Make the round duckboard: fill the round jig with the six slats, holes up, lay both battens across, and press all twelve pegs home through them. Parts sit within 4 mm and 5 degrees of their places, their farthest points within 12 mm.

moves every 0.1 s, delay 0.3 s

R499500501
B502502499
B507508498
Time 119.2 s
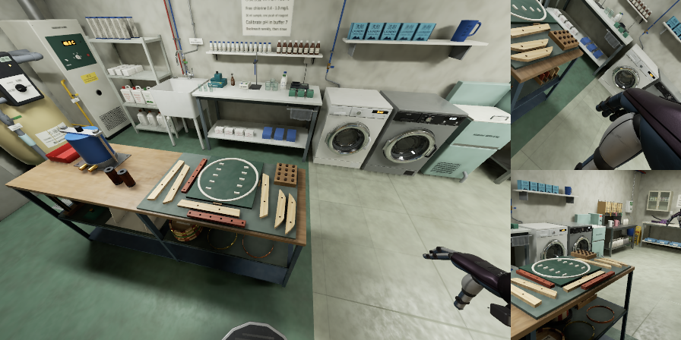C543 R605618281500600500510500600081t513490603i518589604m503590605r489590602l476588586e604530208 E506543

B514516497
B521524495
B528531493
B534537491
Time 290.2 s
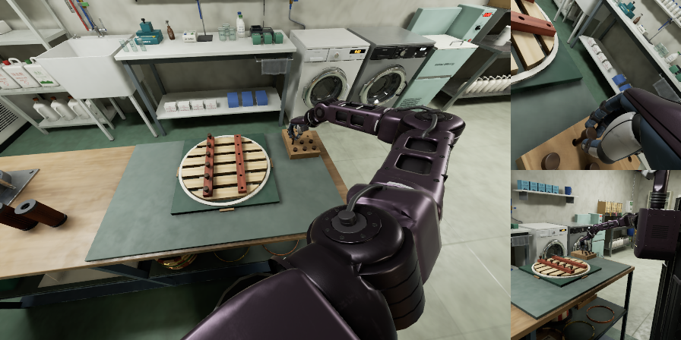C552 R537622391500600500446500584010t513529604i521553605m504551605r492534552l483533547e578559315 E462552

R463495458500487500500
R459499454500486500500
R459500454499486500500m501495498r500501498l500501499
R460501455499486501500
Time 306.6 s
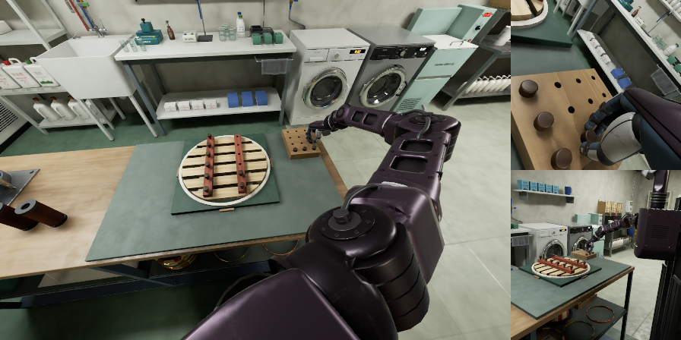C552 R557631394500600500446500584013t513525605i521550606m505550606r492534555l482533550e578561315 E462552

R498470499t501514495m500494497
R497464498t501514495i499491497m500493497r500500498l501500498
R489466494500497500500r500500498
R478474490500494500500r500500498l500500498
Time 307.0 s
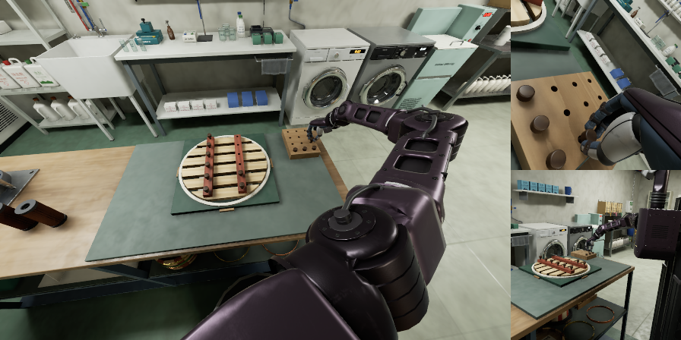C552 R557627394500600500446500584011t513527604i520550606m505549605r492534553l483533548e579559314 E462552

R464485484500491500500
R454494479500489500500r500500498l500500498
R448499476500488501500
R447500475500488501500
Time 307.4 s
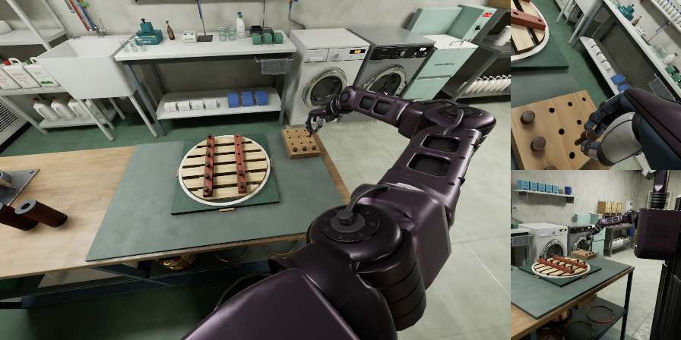C552 R552615391501600500442500581010t513527604i521550605m505549605r492533551l483533546e582554311 E462552

R448500476500488500500r500501498l500501499
R448499476500487500500
R448499476499487500500
R448499476499488501500
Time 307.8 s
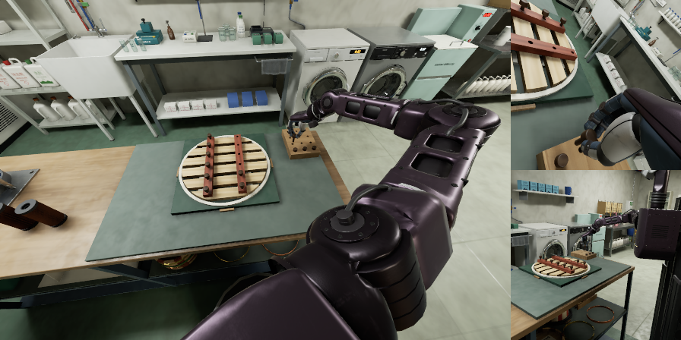C552 R531614382500600501429500571010t513527604i521550605m505549605r492533549l482533544e582554311 E462552

R448500476500488501500t502514496r499501499l500501499
R448500476500487500500e483513516
R448500475500487500500e480511517
R449499476500488500500e477514517
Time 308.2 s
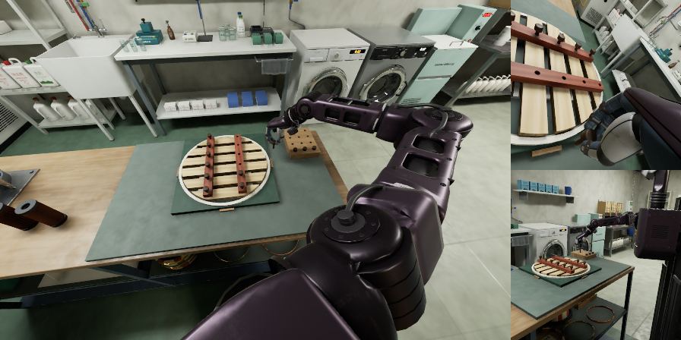C552 R510614372500600500418500557010t513527604i521550605m505549605r492534548l482534544e579558315 E462552

R453500478500489500500e477513516
R459502480500490500500e477513514
R473503487500494500500
R486505493500497501500
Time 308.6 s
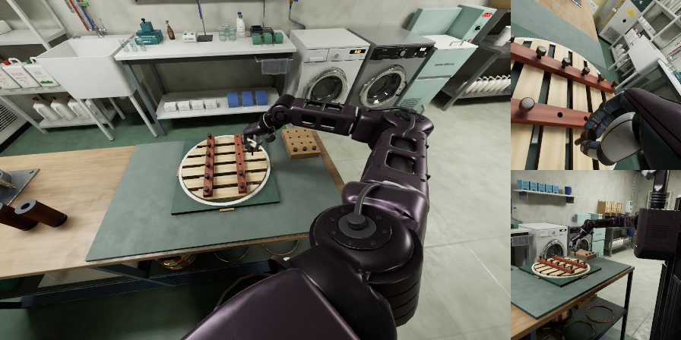C552 R490614363500600500409500541010t513527604i521550605m505549605r491535547l482535543e571563321 E462552

R496504497
hold
hold
hold
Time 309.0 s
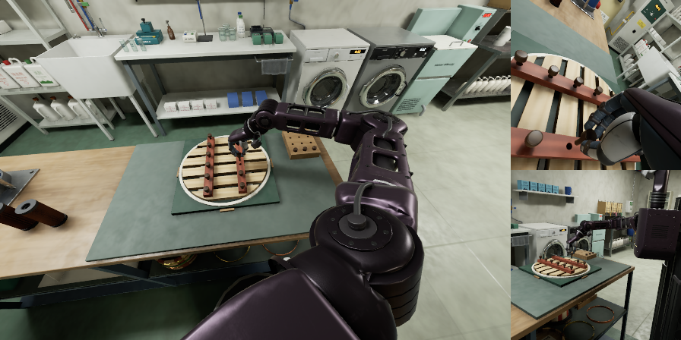C552 R480616358500600500406500534010t513527604i521550605m505549605r491535547l482535543e564567326 E462552

hold
hold
hold
R500500499
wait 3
R500503499t502519493i497489496m499491496r500501500
R501507499t503520493
R501509499t503520492
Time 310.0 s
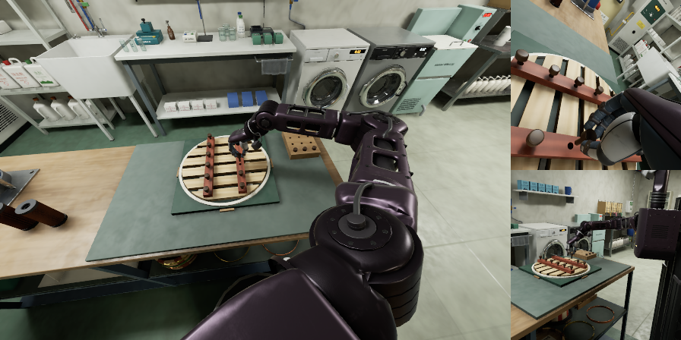C552 R480616358500600500406499534010t513527604i521550605m505549605r491535547l482535543e564568325 E462552

R500508499
R499508499
R499508500
R499509500
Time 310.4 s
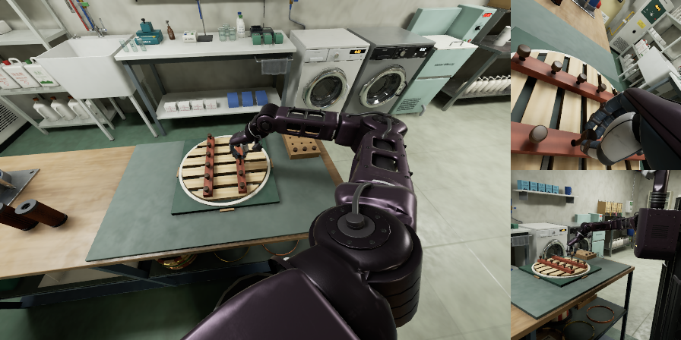C552 R481619358500600500406500534010t513527604i520550606m504549605r491536547l482535543e564568325 E462552

R500509499
R500508498t501519493i498487495
R500506499
hold
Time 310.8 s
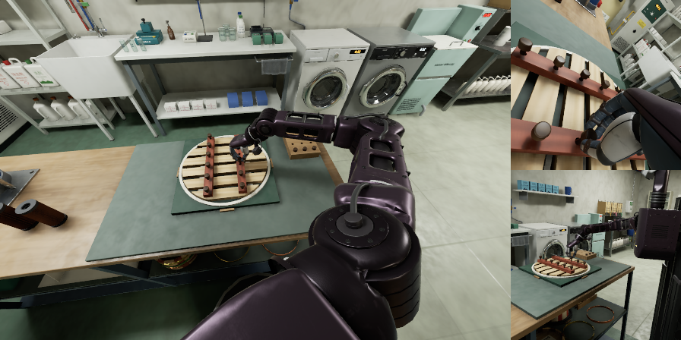C552 R481622358499600500406499534010t514528604i520550606m504549605r491536547l482535543e563569325 E462552

R500502499
hold
hold
Rt501510497i499494498m500495498
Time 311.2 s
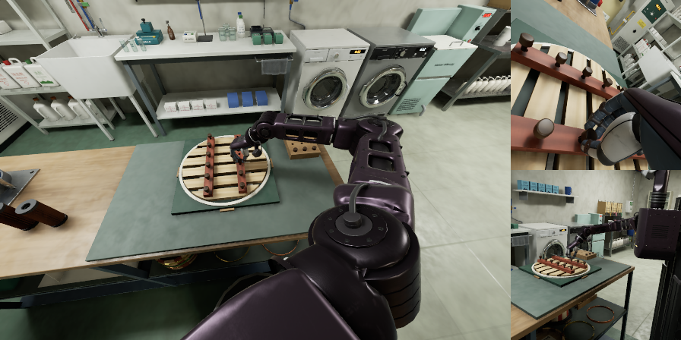C552 R481624358499600500406499534010t513527604i521550606m504549605r491536547l482535543e563570325 E462552

R500500499t501500500i500499500m500499500
Rt500498500i500502500m500502500
R499499499t500496500i500504500m500505500
R499494499t500494500i500508500m500509500r500500501l500500501
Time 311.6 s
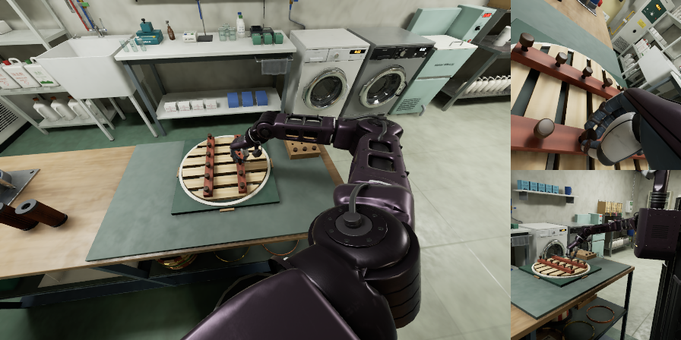C552 R481624358499600500406499534010t513527604i521550606m504549605r491536547l482535543e563570325 E462552

R500488499i499507500r500497503l501498502
R503486500t500498500i499504500m501504500r500498505l500499504
R508488502500502499500r500499503l500499503
R521493508500507499500r500500502
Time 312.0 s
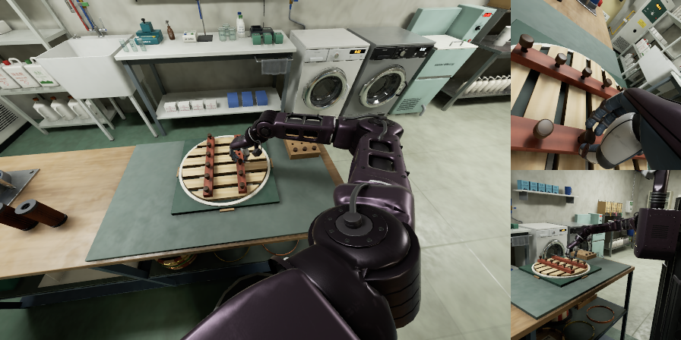C552 R481623358500600500406499534022t513521604i521556606m504556605r491536548l482535543e563570325 E462552

R535497513500512500500r500500502l500500501
R546500517500515500500l500500501
R551500518500517500500r500500502l500500501
R552500519500517500500r500500502l501500501
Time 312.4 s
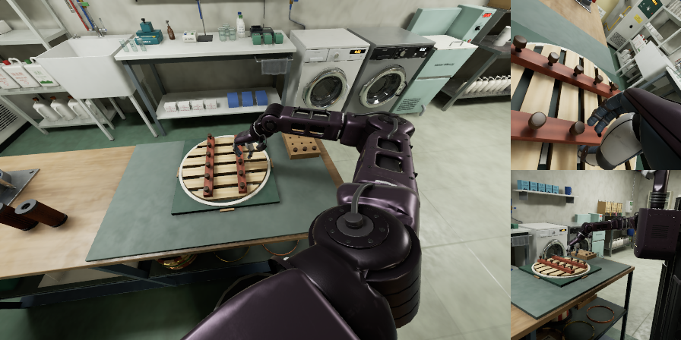C552 R487619361500600500408500540025t513520604i520559606m505558605r492534552l482533547e566567324 E462552

R551499519500517500500l501500501
R551500520500517500500r500500502l500500501
R552500520500517500500l500500501
R551502520500517499500l500500501
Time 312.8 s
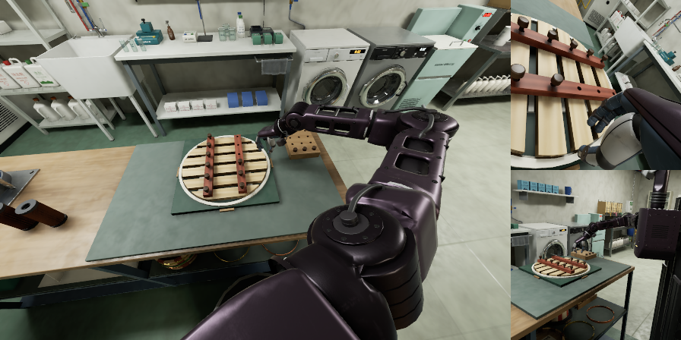C552 R507619369500600500420500560025t513520604i520559606m505558605r492533554l482533548e576560317 E462552

R549506519500516499500
R539516515500513500500
R527525510500509500500
R512526505501505499500
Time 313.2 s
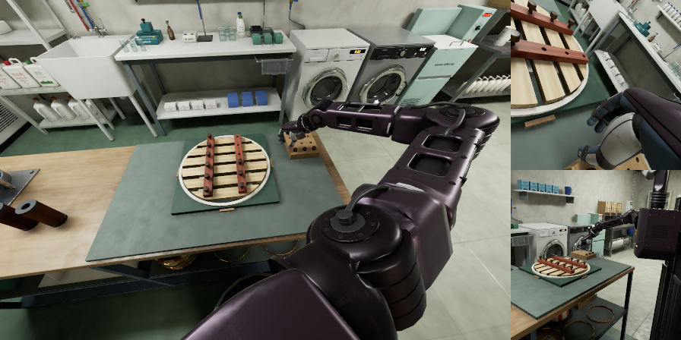C552 R528620377500600500437500578025t513520604i520559606m505558605r492533556l482533549e582554311 E462552

R504522501
R499513499
R499505499500500500500
hold
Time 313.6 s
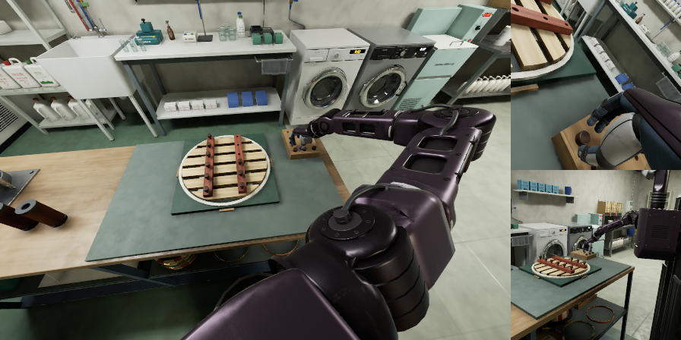C552 R538629381500600500446500584025t513520604i520559606m505558605r492533556l482533549e582555311 E462552

hold
hold
hold
hold
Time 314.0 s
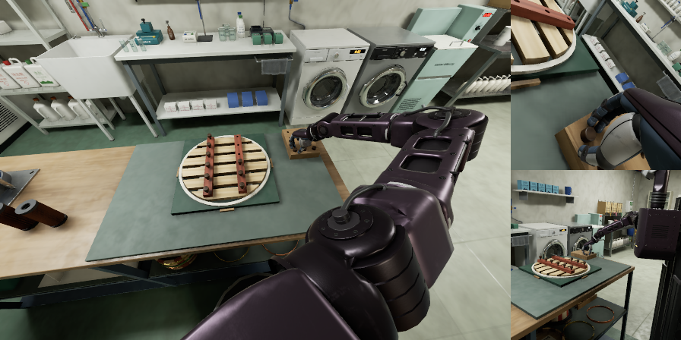C552 R538631381500600500446500584025t513520604i520559606m505558605r492533556l482533549e582556311 E462552

R498499499
hold
R498499499
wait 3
R499500499t500505500i500494500m500495500
hold
Ri500493500m500495500
R499500499t499504500i500493500m500495500
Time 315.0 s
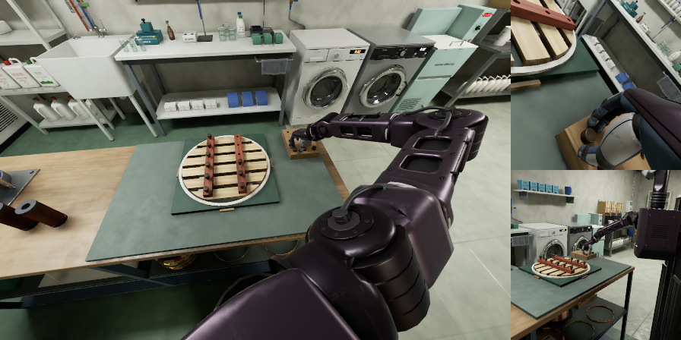C552 R538631381500600500446500584025t513520604i520559606m505558605r492533556l482533549e582556311 E462552

Rt499504500i500493499m500495500
Rt500499500i500498499m500495500
Rt501504499i499496499m500498499r500500499
R499499499t501511497i498494498m500497498r500500498l501500499
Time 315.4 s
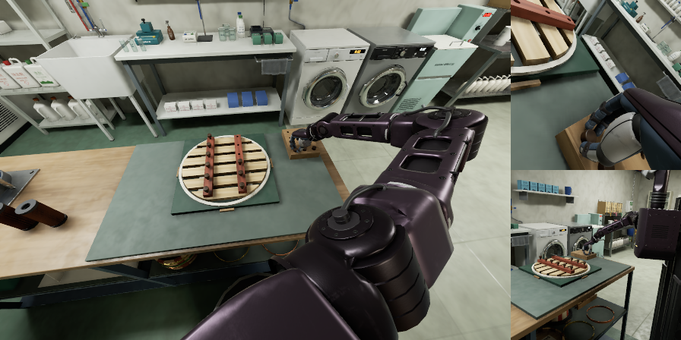C552 R538631381500600500446500584014t513525604i520551606m505552605r492533556l482533549e582556311 E462552

R499492499t501514496i498492498m500495497r500500497l501500498
R499482499t501511497i499493498m500496498
R499471499r500500497l500500498
R497465498500499500500l500500498
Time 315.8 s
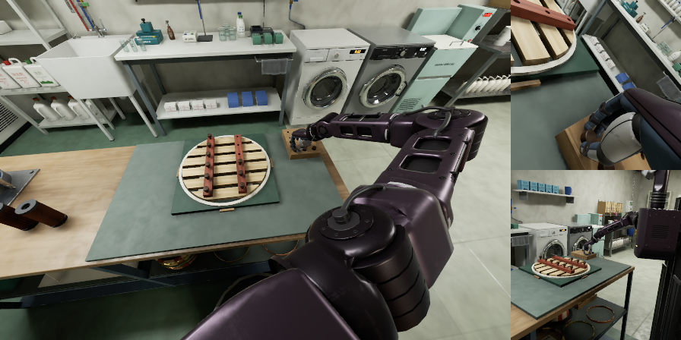C552 R538631381500600500446500584012t513526605i520550606m505550605r492534555l482533549e582556311 E462552

R489467498500497500500r500500498
R478474496500493500500t502511497m499495498r500500498l500501498
R463485494500489500500t502512496i498493497r500500498
R451494493500485500500r500500498l500501498
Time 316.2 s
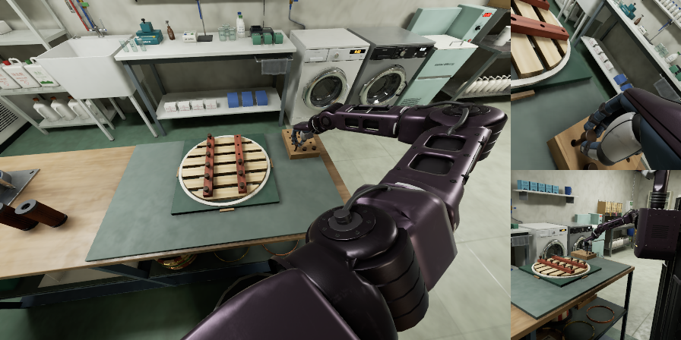C552 R538621381500600500446500584011t512526604i521549606m505550605r492533552l482533547e584552309 E462552

R445499492500483500500r500501498
R444500491500482500500i499492497l500501498
R445499491500483500500t502512496
R444499491500483500500m500495497r500501499e473518522
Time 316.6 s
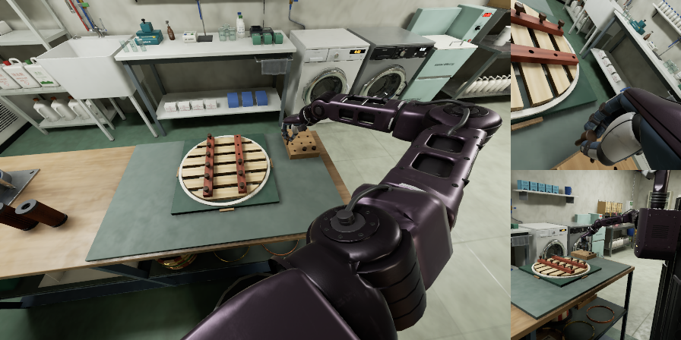C552 R525614379500600500434500575011t513526604i520550606m505550605r492533549l482534544e581554312 E462552

R444499491500483501500t502513496
R445500491500483501500
R450501492500484500500r499501499
R457501493500487500500t502514496i497492497
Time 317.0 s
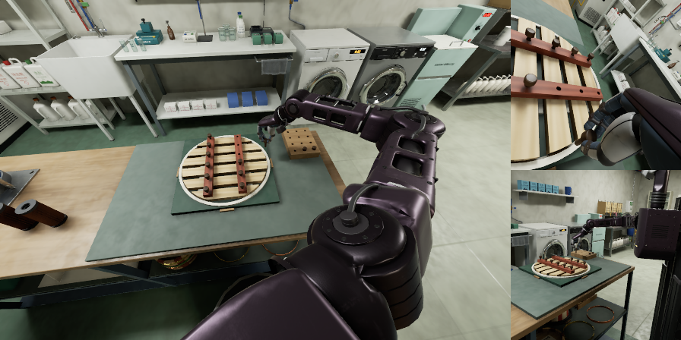C552 R502614375500600500418500557011t513526604i521549606m505550605r492534548l482535543e572563320 E462552

R472503495500491500500i497491497
R486505497r500501500
R496504498
hold
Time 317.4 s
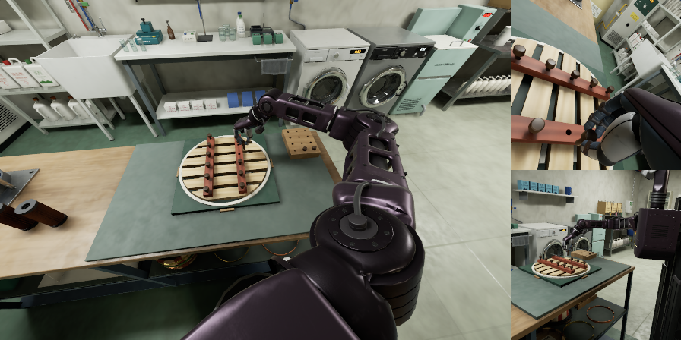C552 R482614372500600500407500538010t513527604i521549606m505550604r491535547l482535543e559569328 E462552

hold
hold
hold
hold
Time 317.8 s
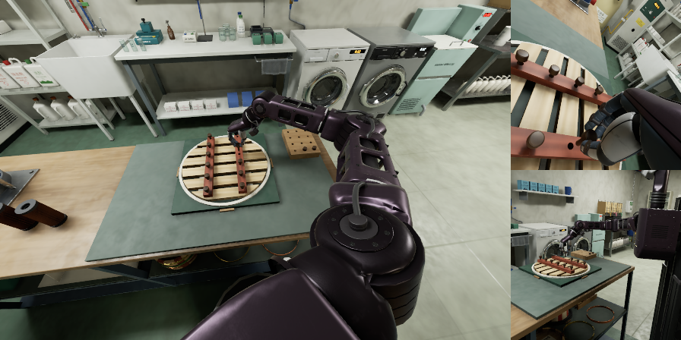C552 R478616372500600500406500534011t513527604i520550606m505550604r491536547l482535542e556571329 E462552

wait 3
R500503498t502518493i498488496m500493497
R501507498t502520492i498488495m500492497
R501509498
R500508498t502519493
R499507499
R499508499
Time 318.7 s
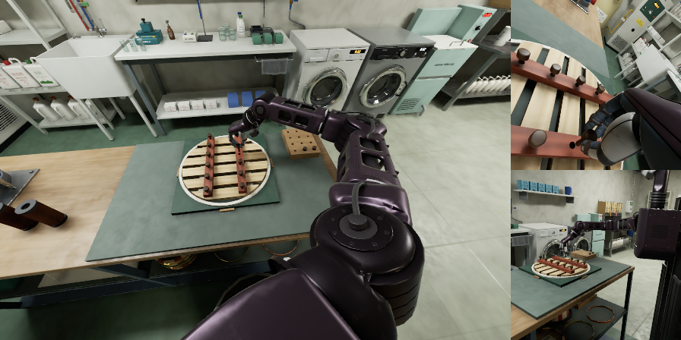C552 R479617371500600500406500534010t513527604i520550606m505550605r491536547l482535542e556571329 E462552

R499509499
R500509499
R500507499
R500506499
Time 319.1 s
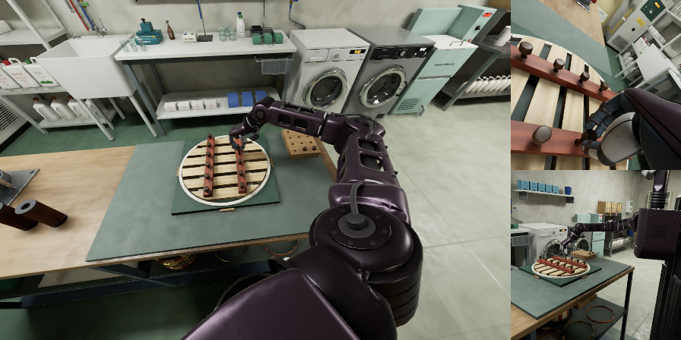C552 R479621371500600500406500534010t512527604i520550606m505550605r491536547l482535542e556572328 E462552

R500506499
R501505499
hold
hold
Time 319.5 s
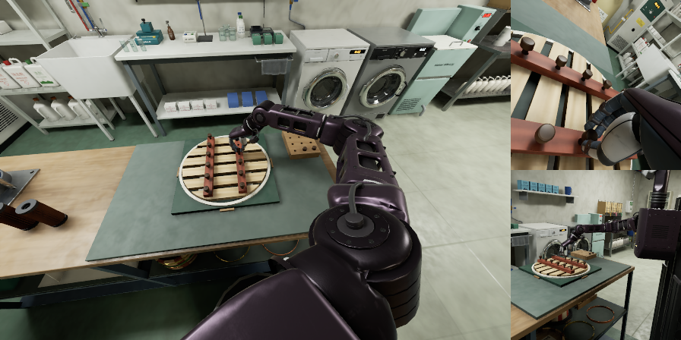C552 R478623372499600500406499534010t512527604i520549605m505550605r491536547l482535542e556573329 E462552

hold
Rt501510497i499494498m500495498
R500500499t499500500i500499500m500499500
Rt500498500i500502500m500502500
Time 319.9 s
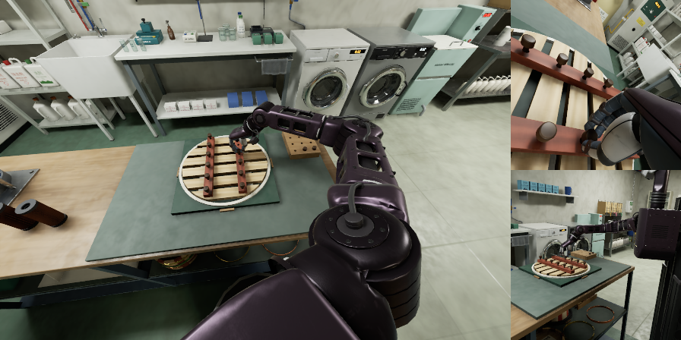C552 R479624371500600500406500534010t512527604i520549605m505550605r491536547l482535542e556573328 E462552

R500499499t500497500i500504500m500505500
R500494499t501494500i500509500m500508500r500500501l500500501
R501488499i499508500r500500503l501497503
R503486499t501497500i499504500m500503500r500499504l500499503
